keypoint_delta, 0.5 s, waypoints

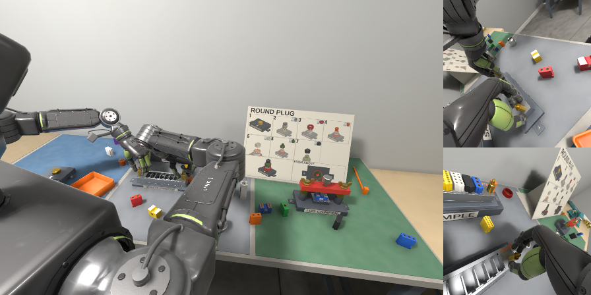R -137 517 641, 0 100 0, 88 0 48, 23, tips 15 28 124, 24 66 125, 7 66 125, -10 40 66, -21 39 59. L -313 518 662, -1 100 0, -92 -1 38, 24, tips 15 -27 124, 24 -66 125, 7 -65 125, -10 -39 64, -21 -39 59. Base. Camera 1463, 1 52 85, 100 -2 0

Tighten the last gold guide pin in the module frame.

R500500500522500475477500524t500500500i500499500m500500500r500500500l500501499 L500500499498500466507499534t500500500i500500500m500500500r500499501l500500500 B500500500
